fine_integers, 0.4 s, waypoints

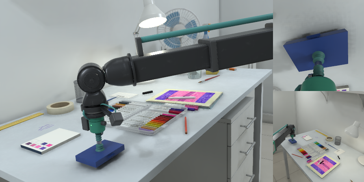R 630 599 26, 0 0 -100, 0 100 0, 0. Camera 132 1074 346, 59 -77 -24, -80 -59 -8
63007,59894,2572,1,-31405,33,0

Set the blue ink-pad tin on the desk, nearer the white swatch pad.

63043,59944,1320,0,-31417,3,0
